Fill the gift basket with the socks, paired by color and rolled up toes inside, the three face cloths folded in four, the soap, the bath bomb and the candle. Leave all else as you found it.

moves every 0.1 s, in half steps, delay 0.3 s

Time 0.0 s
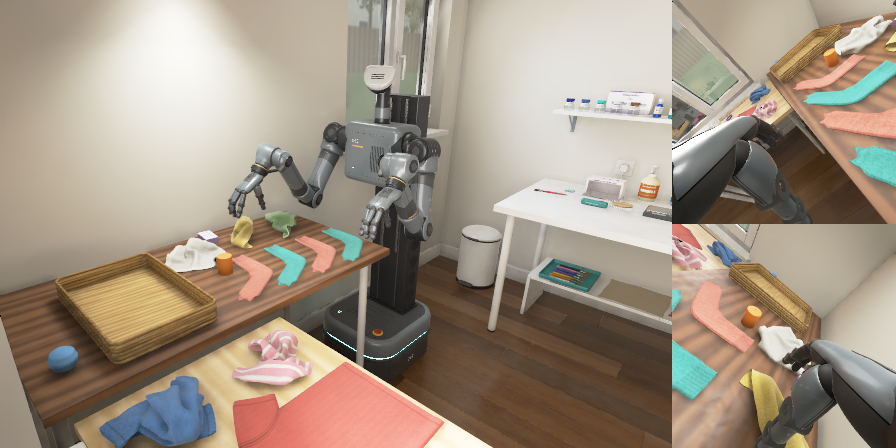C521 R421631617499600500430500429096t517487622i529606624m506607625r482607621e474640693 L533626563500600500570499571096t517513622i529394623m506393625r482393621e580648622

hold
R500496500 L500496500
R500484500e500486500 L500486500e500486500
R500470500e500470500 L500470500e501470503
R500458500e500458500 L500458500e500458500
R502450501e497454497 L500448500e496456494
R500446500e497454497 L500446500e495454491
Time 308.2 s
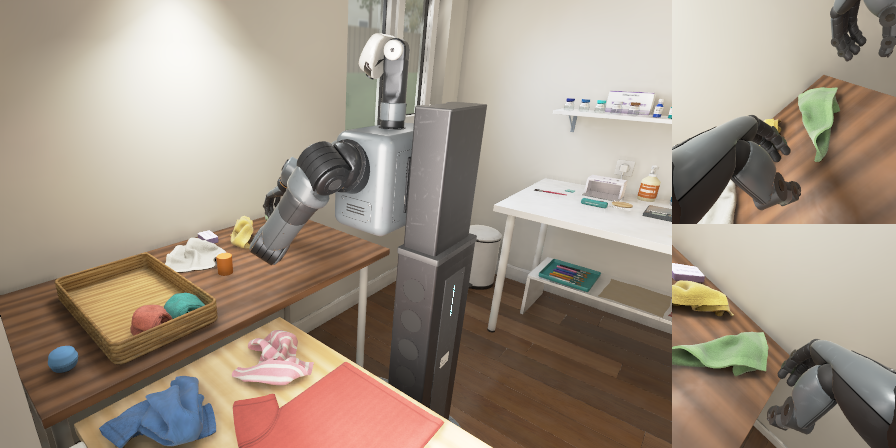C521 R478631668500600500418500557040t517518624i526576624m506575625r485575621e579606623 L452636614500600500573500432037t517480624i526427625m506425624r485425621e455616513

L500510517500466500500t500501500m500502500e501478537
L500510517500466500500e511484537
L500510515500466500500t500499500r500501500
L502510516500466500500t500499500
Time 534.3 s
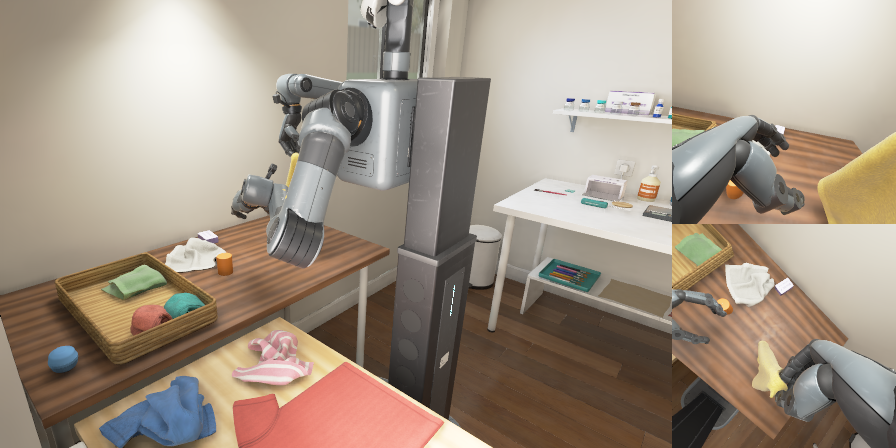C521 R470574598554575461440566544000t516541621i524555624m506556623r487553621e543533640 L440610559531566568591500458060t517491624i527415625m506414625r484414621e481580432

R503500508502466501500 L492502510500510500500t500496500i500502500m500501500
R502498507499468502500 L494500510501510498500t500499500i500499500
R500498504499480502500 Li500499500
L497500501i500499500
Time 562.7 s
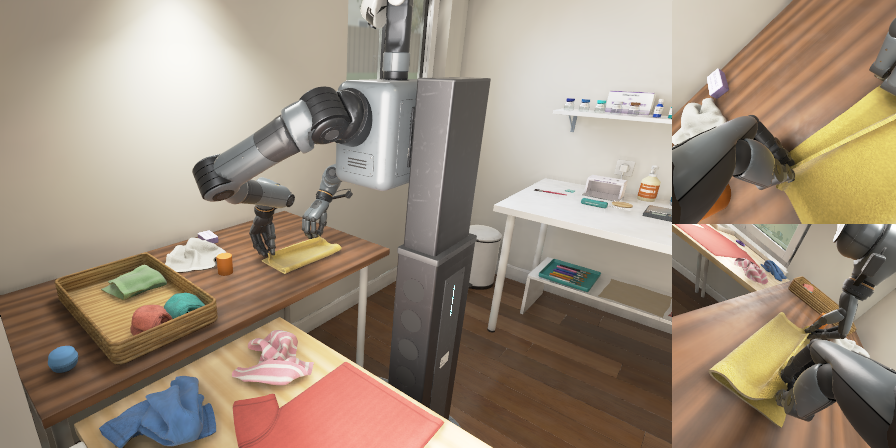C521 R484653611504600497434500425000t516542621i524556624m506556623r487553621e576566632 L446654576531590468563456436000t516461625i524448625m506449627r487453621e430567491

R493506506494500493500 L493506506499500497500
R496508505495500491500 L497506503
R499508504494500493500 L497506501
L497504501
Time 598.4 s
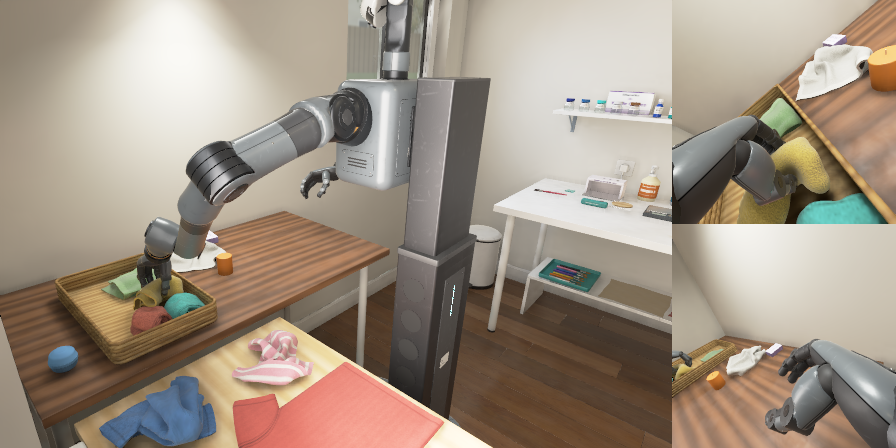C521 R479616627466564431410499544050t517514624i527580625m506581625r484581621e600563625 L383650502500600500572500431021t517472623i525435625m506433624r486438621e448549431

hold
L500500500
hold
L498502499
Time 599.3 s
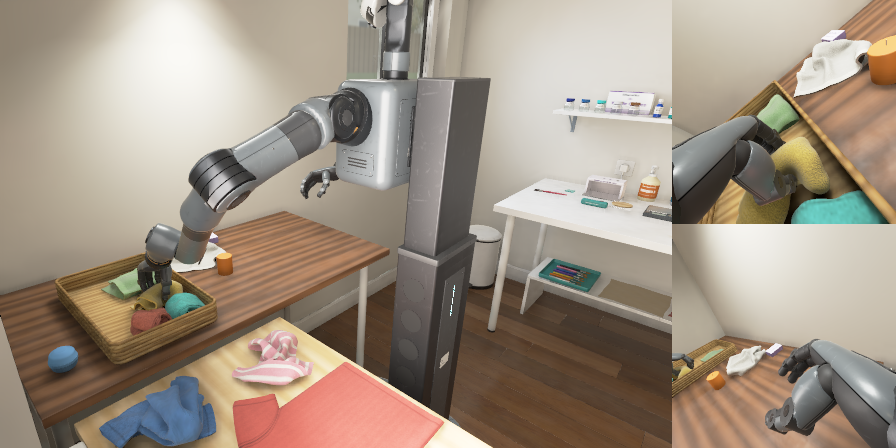C521 R479616627466564431410499544050t517514624i527580625m506581625r484581621e600563625 L383653502500600500572500430021t517472623i525435625m506433624r486438621e449553432

L498508499
L500500500
L500498500t501488497
hold
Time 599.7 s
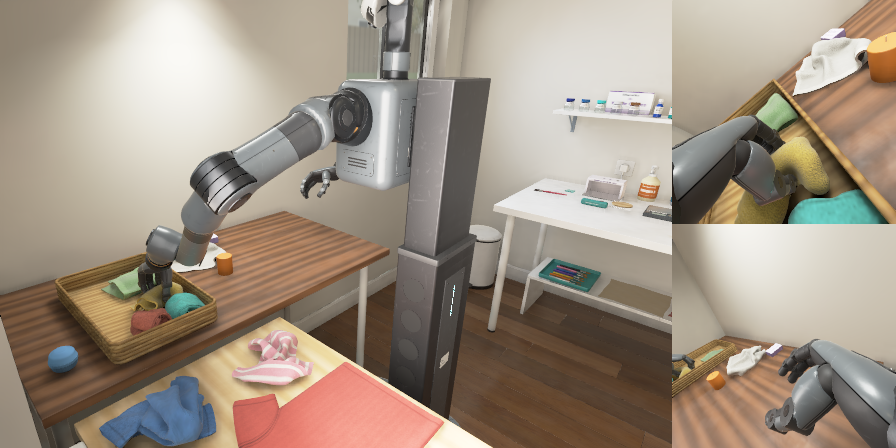C521 R479616627466564431410499544050t517514624i527580625m506581625r484581621e600563625 L382654502500600500572500430020t517472623i525435624m506434624r486438621e449554432

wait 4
L497500501r500502500
L497500503499502502500t501489497
L497502503t501490498
L497502503i500506498
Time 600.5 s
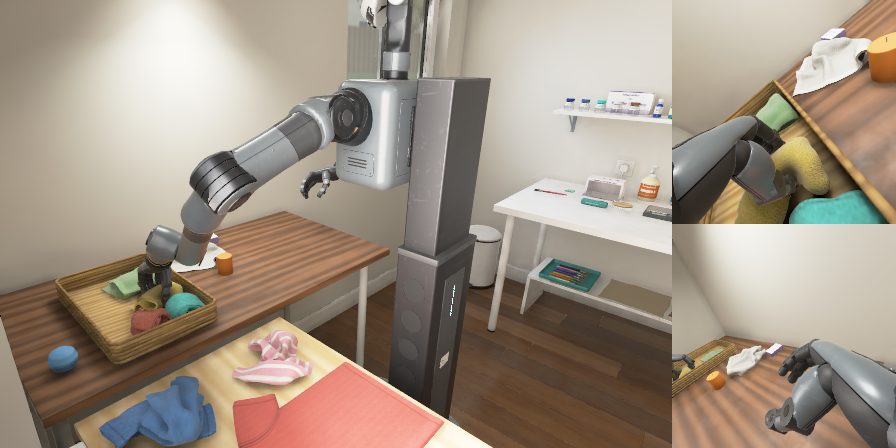C521 R479616627466564431410499544050t517514624i527580625m506581625r484581621e600563625 L382654502500600500572500431020t516472623i525435624m506434624r486438621e449554432

L497502503t501494499i500503499m500501500r500498499
L497502503t501499500i500499500m500499500r500495499
L499502504t500508500i501491500m500492500r499488500
L499502504t500503500i500496500m500498500r499493500
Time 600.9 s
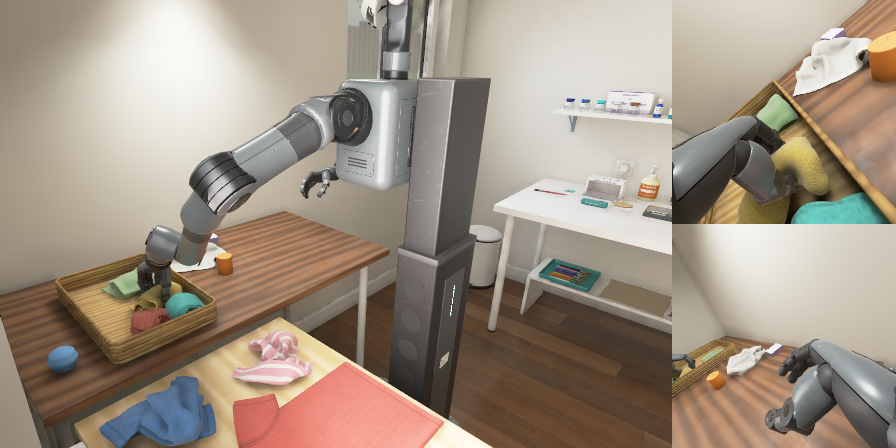C521 R479616627466564431410499544050t517514624i527580625m506581625r484581621e600563625 L382654503499600500571500430021t517472623i525435624m506434624r486439622e449554433

L499502504t500507500i501492500m500493500r499491500
L497502503t500503500i500496500m500497500r500497500
L497500503t500509500i501490500m500490500r499493500
L497500503t500505500i500495500m500495500r500498500
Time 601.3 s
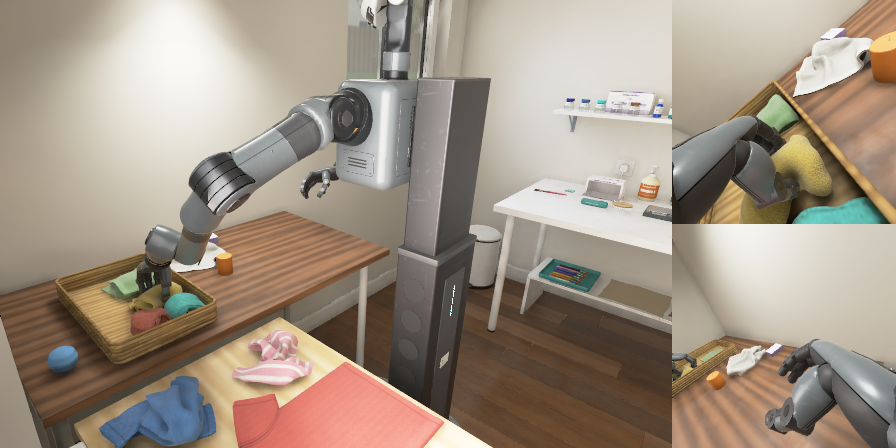C521 R479616627466564431410499544050t517514624i527580625m506581625r484581621e600563625 L381654503499600500571500430032t517478623i526429625m506429624r485429621e448554433

L497500503t500507500i501492500m500490500r499493500
L497500503t500502500i500499500m500494500r500497500
L497500503t500506500i500495500m500489499r499492500
L497500503t500502500i500499500m500494499r500496500
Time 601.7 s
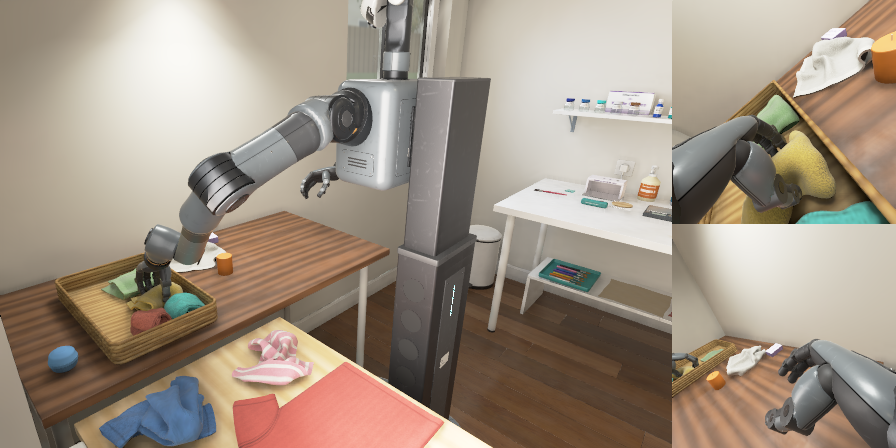C521 R479616627466564431410499544050t517514624i527580625m506581625r484581621e600563625 L381654504499600500571500430048t517485623i526421625m506421624r485423621e448555434

L497500503t500507500i501493500m500490499r499492500
L497500503t500503500i500497500m500499501r500497500
Lt500508500i501493500m500497501r499493500
L497500501t500503500i500497500m500502501r500497500
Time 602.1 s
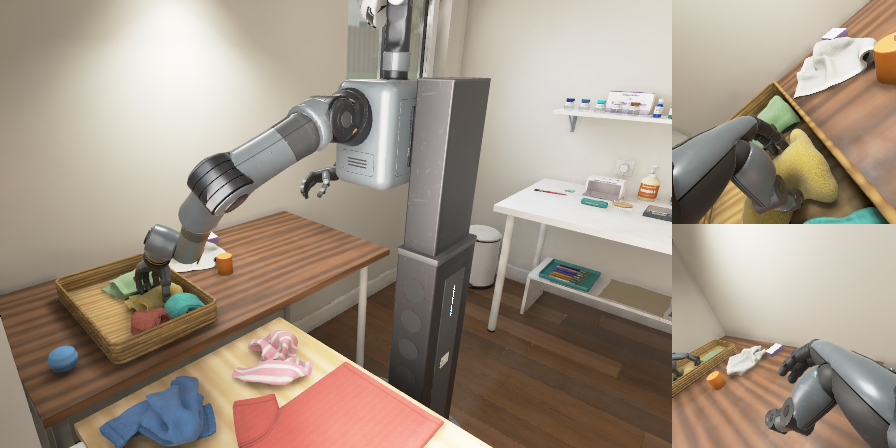C521 R479616627466564431410499544050t517514624i527580625m506581625r484581621e600563625 L380654505499600500571500430059t517490624i527417625m506411624r484416621e447555434

L497498503t500507500i501493500m500497500r499493500
L497498503t500503500i500497500m500499500r500497500
L497500503t500507500i501494500m500494500r499493500
L497498503t500503500i500498500m500498500r500497500
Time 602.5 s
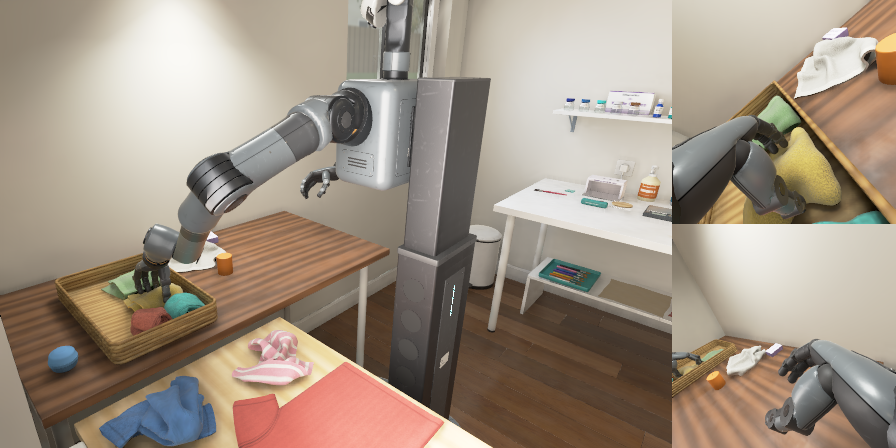C521 R479616627466564431410499544050t517514624i527580625m506581625r484581621e600563625 L379654505499600500571500430070t516496624i527410625m506409625r484410621e447555435

L499490502t500504500i500496500m500495500r500496500
L499482502i500497500r500497500
L500478500t501503500i500497500m500497500
L500476500t501500500i500499500m500499500r500499500
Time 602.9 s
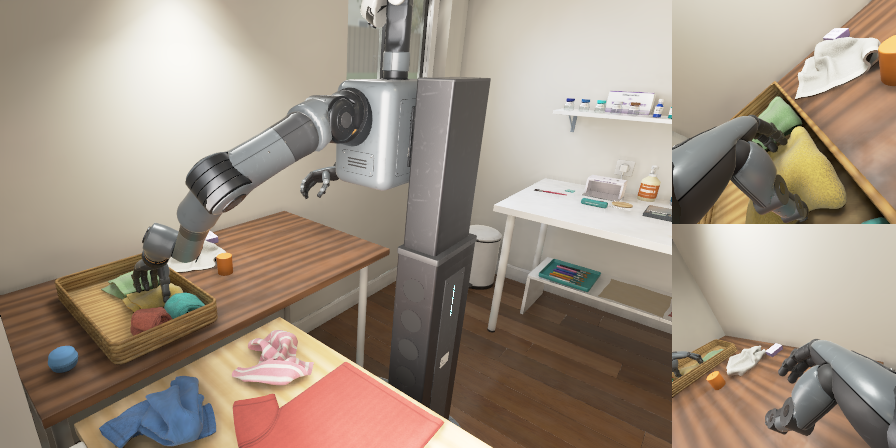C521 R479616627466564431410499544050t517514624i527580625m506581625r484581621e600563625 L379653506499600500571500430082t516503624i528405625m506404625r483404621e446554435

L499468502i500501500
L499460504500502500500t500498500i500502500m500502500r500502500
L497454503500504500500t500496501i500502500
L499454504t500498500i500502500m500502500r500501500
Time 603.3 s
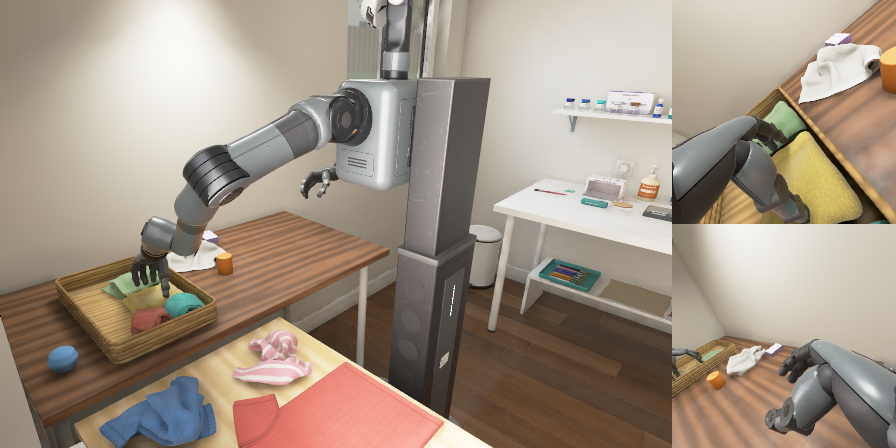C521 R479616627466564431410499544050t517514624i527580625m506581625r484581621e600563625 L378648506499600500571500430086t517504624i528402625m506402625r483402621e445550434

L499454504500504500500t500498500r500502500
L497456503t500494500i500503500m500502500
L497472501t499500500i500501500m500501500
Lt500502500m500501500
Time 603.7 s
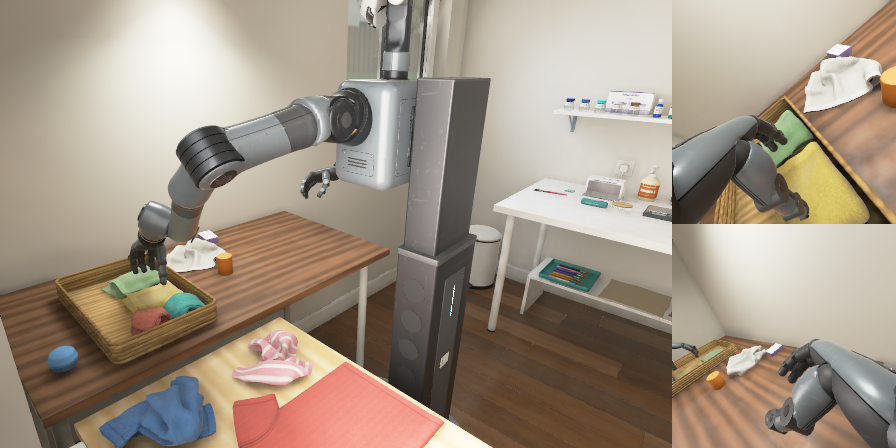C521 R479616627466564431410499544050t517514624i527580625m506581625r484581621e600563625 L378638507499600500569500428080t517501624i528405625m506404625r483403621e443540433

L500500500i500499500
hold
L499500504501502498500t500499500i500502500m500503500r500502500
L492494527497510497500t500497500i500504500m500504500r500504500
L482488551491516494500t500494500i500505500m500505500
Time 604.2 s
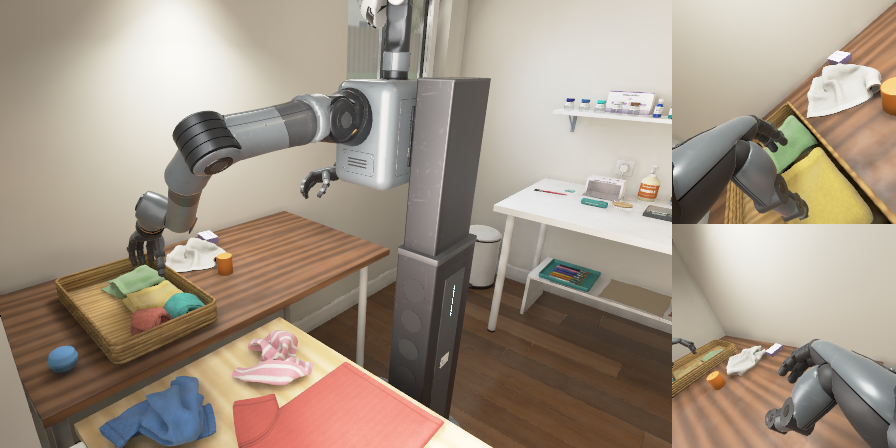C521 R479616627466564431410499544050t517514624i527580625m506581625r484581621e600563625 L377634507499600500569500428080t517502624i528406625m506405625r483405621e443537433

L479484565490518492500t500497500i500505500m500505500r500504500
L482486568491520490500t500495500i500505500m500505500r501506500
L481486565490520492500t500492500i500505500m500505500r500504500
L481486564490520492500t500490500i500505500m500505500r501506500
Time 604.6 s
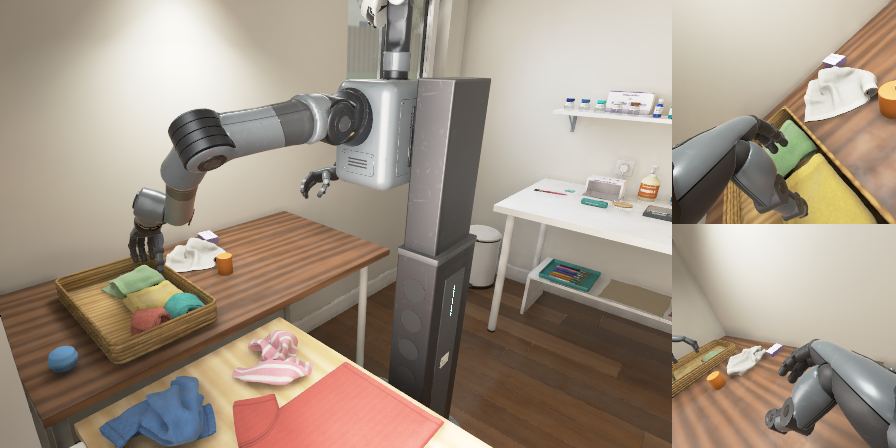C521 R479616627466564431410499544050t517514624i527580625m506581625r484581621e600563625 L375633514502600496563496423071t517498624i528410625m506409625r483408621e437536440

L485494561488522493500i500505500m500505500
L489504560487524495500t500498500i500505500m500505500r500505500
L490510558486524497500t500498500i500505500m500505500r500505500
L489510556488522497500t500498500i500505500m500505500r500505500
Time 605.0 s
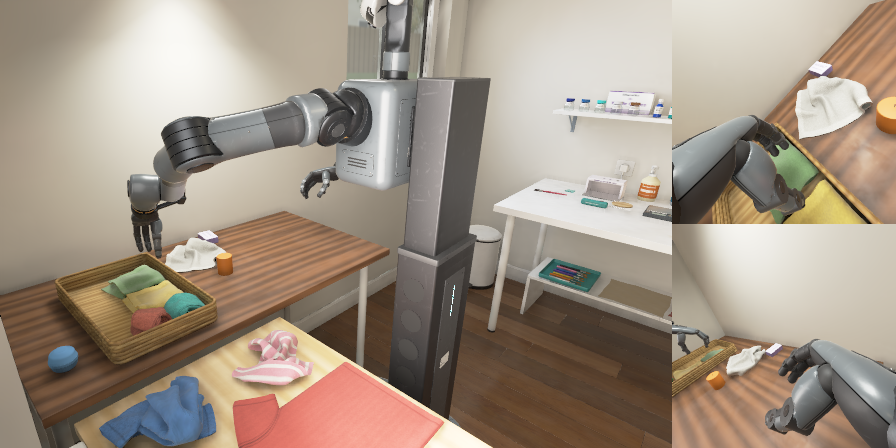C521 R479616627466564431410499544050t517514624i527580625m506581625r484581621e600563625 L371630526507599489552487416059t517491624i527415625m506415625r484413621e431541448

L491510556489522496500i500505500m500505500r500505500
L491510556487522495500t500494500i500505500m500505500r500505500
L490510558486524497500t500496500i500505500m500505500r500505500
L491512556486522497500t500496500i500505500m500505500r500506500
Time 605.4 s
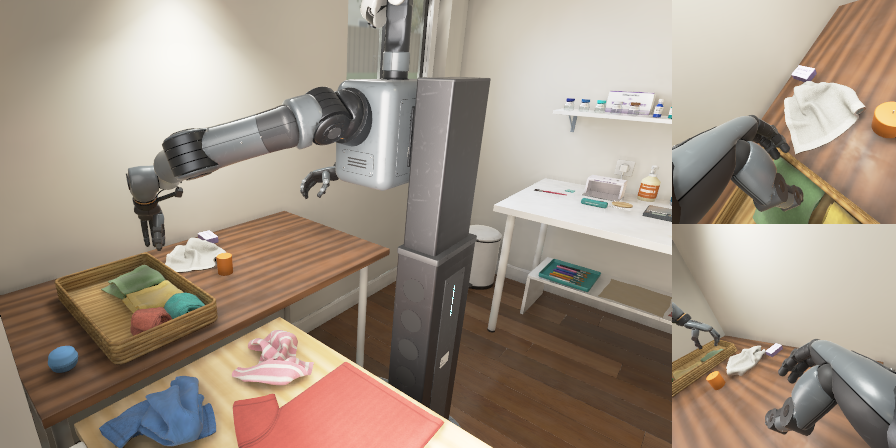C521 R479616627466564431410500544050t517514624i527580625m506581625r484581621e600563625 L369632539508597478536477409049t517487624i526421625m506421625r484420621e426548463

L495522545488520497500t500495500m500504500
L499530534492520499500i500503500m500504500r500505500
L500536526491520501500t499495500i500502500
L501538524491516501500t500496499i500503500
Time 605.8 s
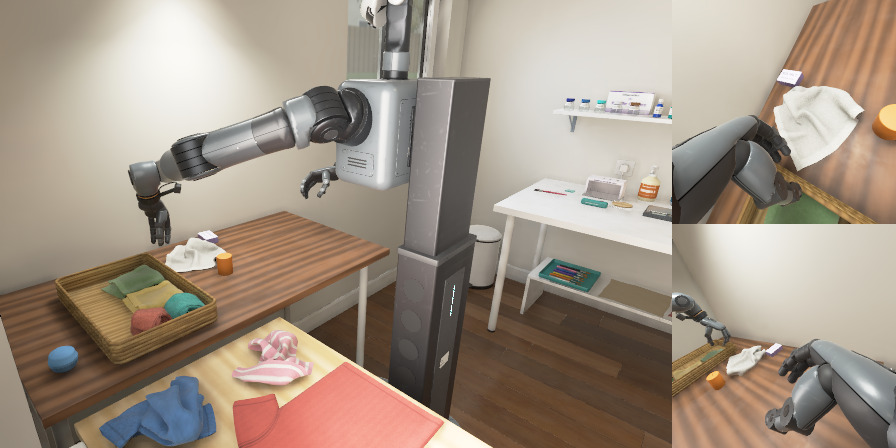C521 R479616627466564431410500544050t517514624i527580625m506581625r484581621e600563625 L367635552507594466517466408037t517482624i526428625m506428625r485427621e423554486

L500534517496510500500i500501500
L500532506
L499530497
L500532496
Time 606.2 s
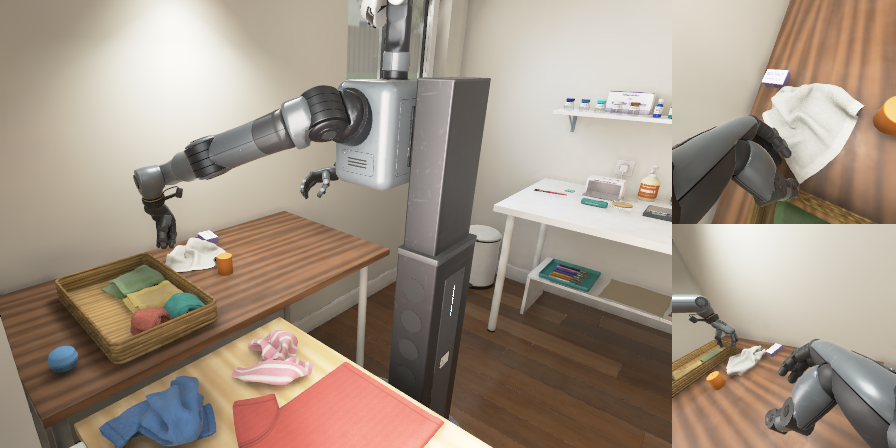C521 R479616627466564431410499544050t517514624i527580625m506581625r484581621e600563625 L367642557503592460505460408030t517477624i526431625m506431625r485431621e425557498

L499532497
L498528499
L497516501
hold
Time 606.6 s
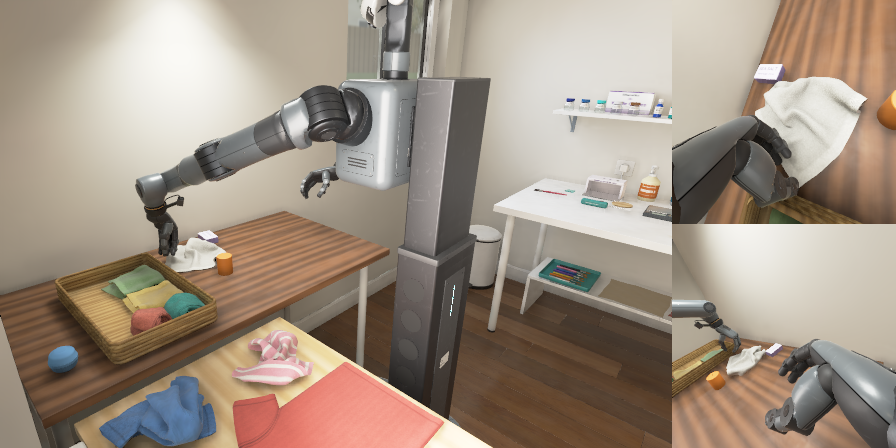C521 R479616627466564431410499544050t517514624i527580625m506581625r484581621e600563625 L366649557502592460504460408028t517475623i526431625m506431625r485431621e429560507

L500500500
hold
hold
L500502500
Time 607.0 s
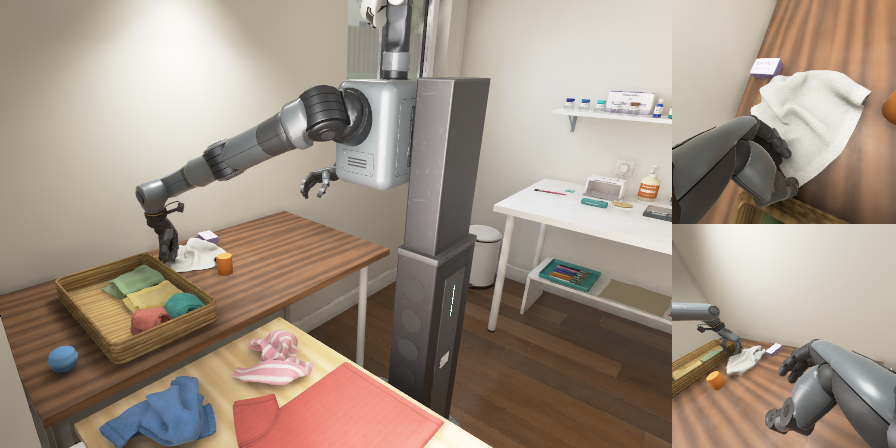C521 R479616627466564431410500544050t517514624i527580625m506581625r484581621e600563625 L366652558502592460504460408028t517475623i526431625m506431625r485431621e430561511

L500506500
L502508501
L503506499
L503504499
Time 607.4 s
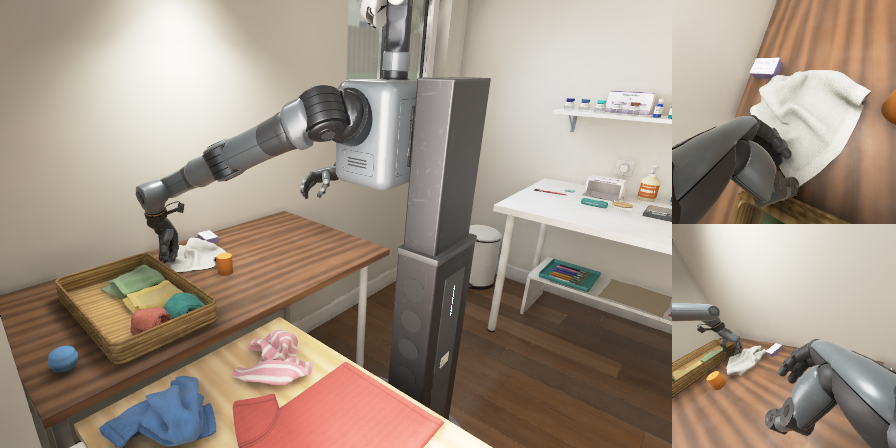C521 R479616627466564431410499544050t517514624i527580625m506581625r484581621e600563625 L366653557502592460504460408028t517475623i526431625m506431625r485431621e430561511

hold
hold
L500500500
hold
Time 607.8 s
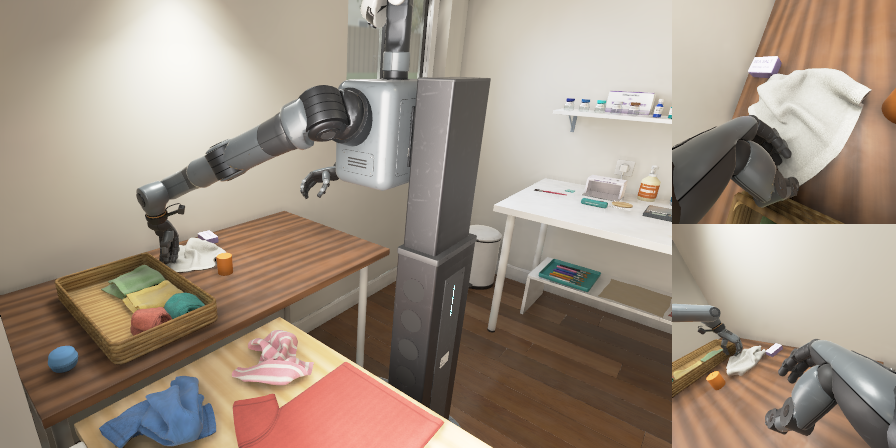C521 R479616627466564431410499544050t517514624i527580625m506581625r484581621e600563625 L366654557502592460504460408028t517475623i526431625m506431625r485431621e431561513

hold
hold
L500502500
R500502500 L500504500e502496512
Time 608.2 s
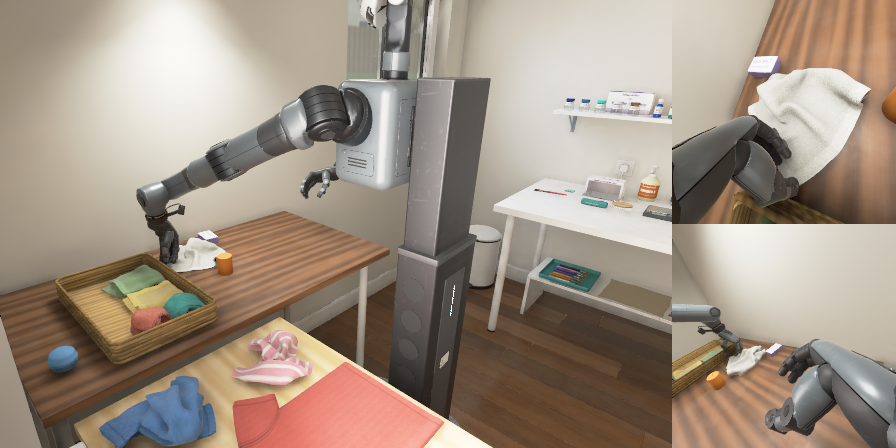C521 R479616627466564431410499544050t517514624i527580625m506581625r484581621e600563625 L366654557502592460504460408028t517475623i526431625m506431625r485431621e431561513

R500506500 L500504500e498502506
R500508500 L498504499e498506499
R500508500 L500508500e500508500
R500506500 L499508497e499506502
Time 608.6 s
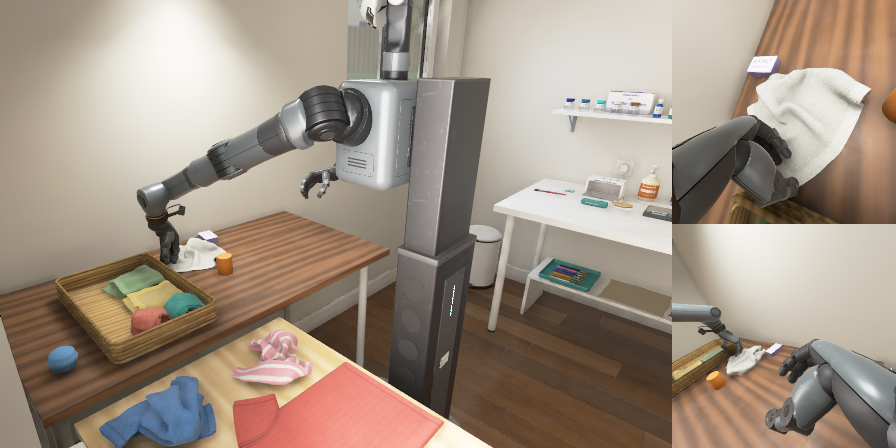C521 R479616627466564431410499544050t517514624i527580625m506581625r484581621e600563625 L366655557502592460504460408028t517475623i526431625m506431625r485431621e432561514

R500506500 L500506500e500506500
R500504500 L500504500e500506500
R500504500 Le500504500
hold
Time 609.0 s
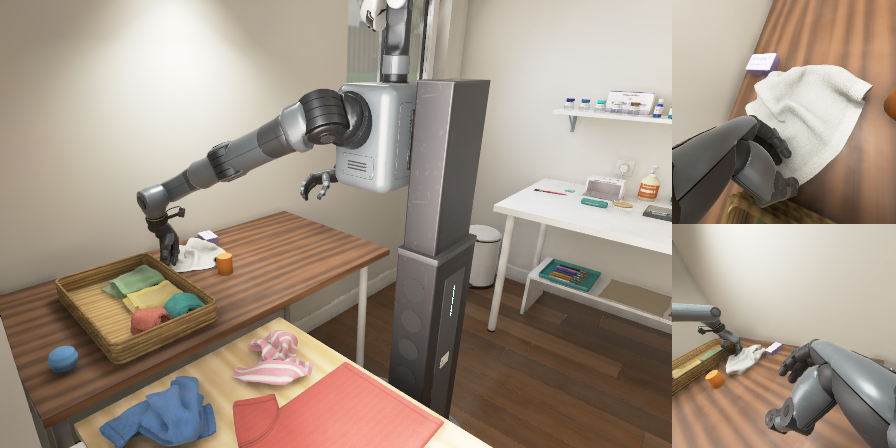C521 R479618627466564431410499544050t517514624i527580625m506581625r484581621e600565625 L366656557502592460504460408028t517475623i526431625m506431625r485431621e432562515

hold
hold
L500502500i500499500
L502504501504500501500t500501500m500499500r500499500
L502504501508498501500
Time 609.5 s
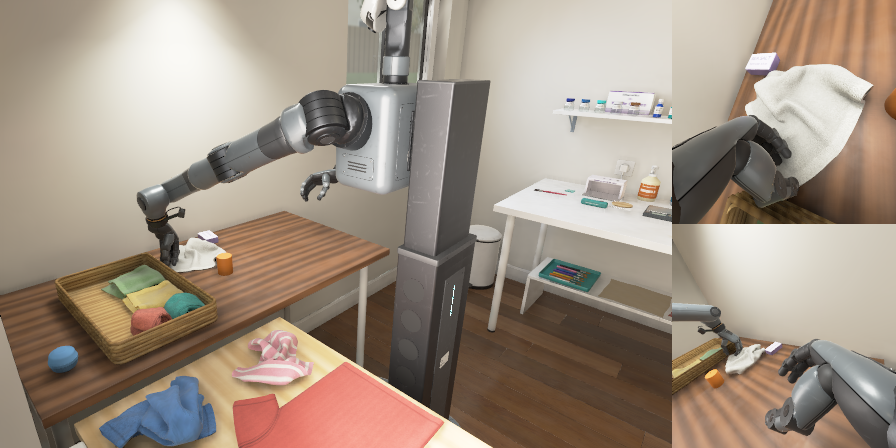C521 R479618627466564431410499544050t517514624i527580625m506581625r484581621e600565625 L366657557502592460504460408028t517475623i525431625m506431625r485431621e432563514

L501504498509498499500
L504504501509500499500i500498500
L506504507510500502500
L507504509513500501500
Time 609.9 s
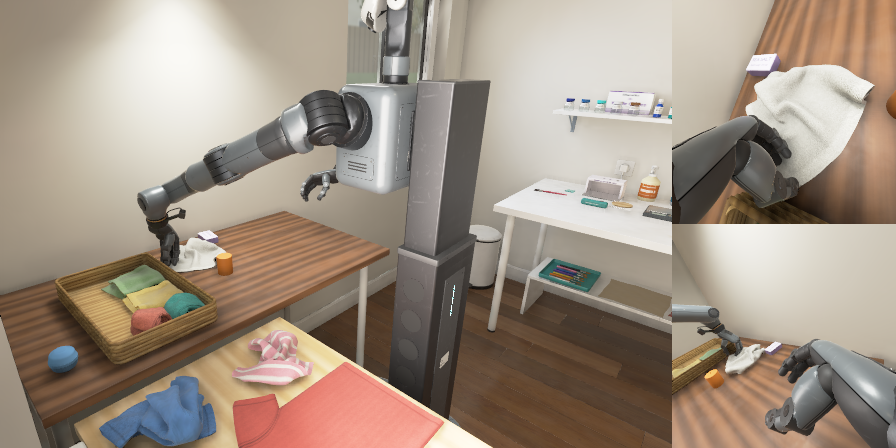C521 R479619627466564431410499544050t517514624i527580625m506581625r484581621e600565625 L367657557502593463505463407028t517476623i525431625m506431624r485430621e430564509

L508506507513500501500r500501500
L506506507511500500500t500499500i500499500m500499500r500504500
L506504507511500500500t500495499i500502500m500501500r501506500
L505504509511500500500t500499500i500499500m500499500r500503500
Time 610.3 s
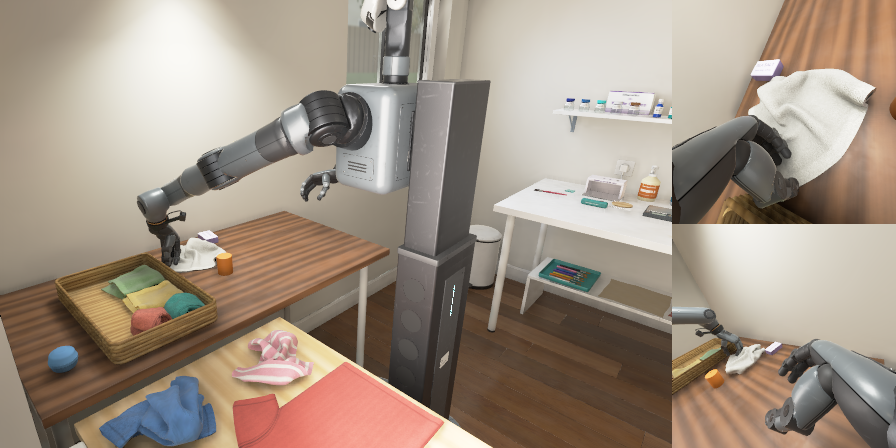C521 R479618627466564431410499544050t517514624i527580625m506581625r484581621e600565625 L367657559501595470505470405028t517476623i525432624m506431624r485430621e429565503

R500500500 L505506509511500500500t500496499i500501500m500501500r500503500
L504504506511500500500t500501501i500499501m500500501r500497500
L504504506511500500500t500499500i500499501m500499501r500501500
L504504506511500500500t500494499i500501500m500501500r500502500
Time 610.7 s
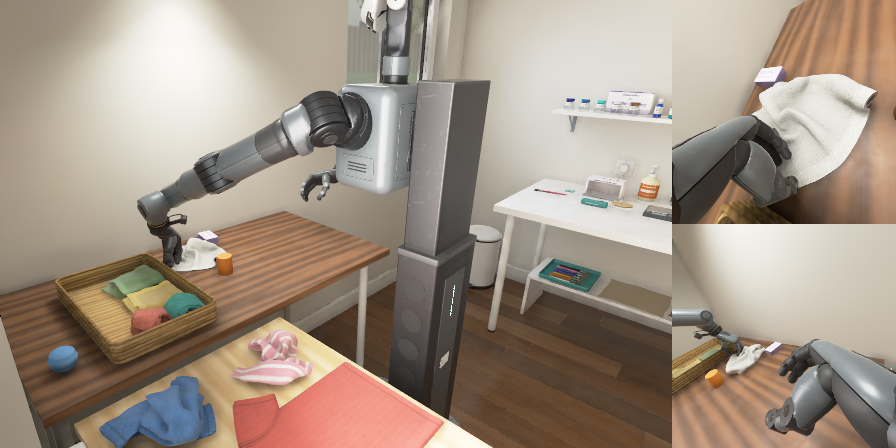C521 R479618627466564431410499544050t517514624i527580625m506581625r484581621e600565625 L368658560501597478505478403024t517473623i525434624m506432624r486435621e428566498

L503504503513500501500t500501501i500498501m500499501r500498500
L502506501513500501500t500502501i500497501
L502504501513500501500i500496501
L504504500513500501500i500496501m500498501
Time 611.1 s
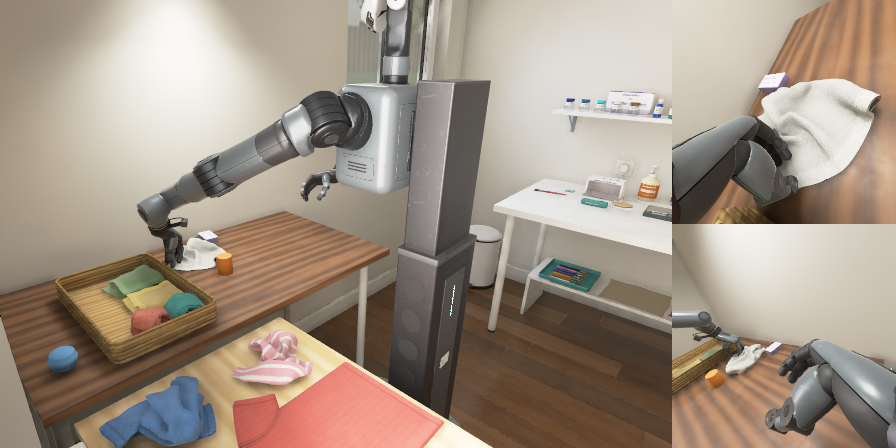C521 R479618627466564431410499544050t517514624i527580625m506581625r484581621e600565625 L369658562501599486505486401021t517472623i525435624m506433624r486435621e428567495

L504504501513500501500i500496501m500498501
L502504501509500499500i500496501m500498501
hold
Lm500498501
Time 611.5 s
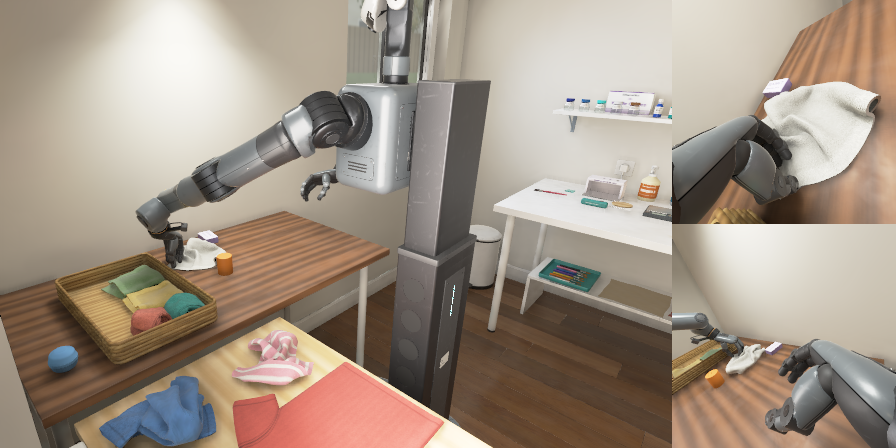C521 R479618627466564431410499544050t517514624i527580625m506581625r484581621e600565625 L370659562500600495505495400023t517473624i525434624m506433624r486432621e429569491

hold
Li500498500r500501499
Lm500498500
L500506500i500499500
Lt499501500
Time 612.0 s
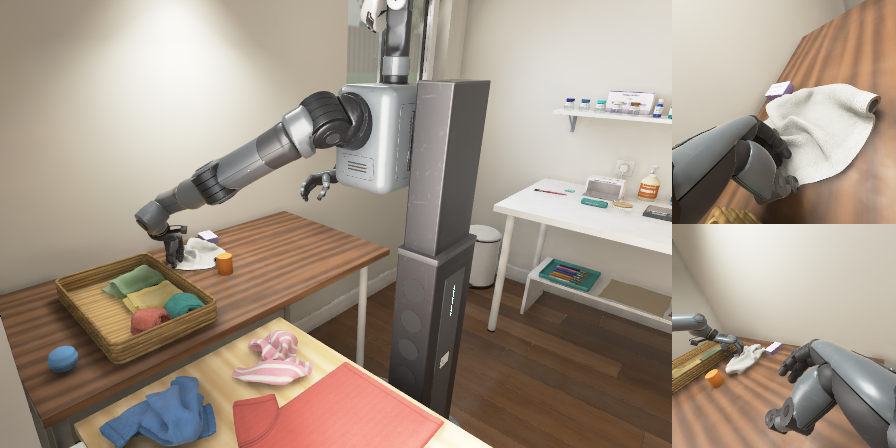C521 R479618627466564431410499544050t517514624i527580625m506581625r484581621e600565625 L370659563500600499505499400025t517473624i525432625m506433625r486433621e429569490

L502506501500502500500t499500500
Li500501500m500500501
hold
Lt500497500i500502500m500501500r500504500
L501506498t501491498i500505499m500502499r500505500
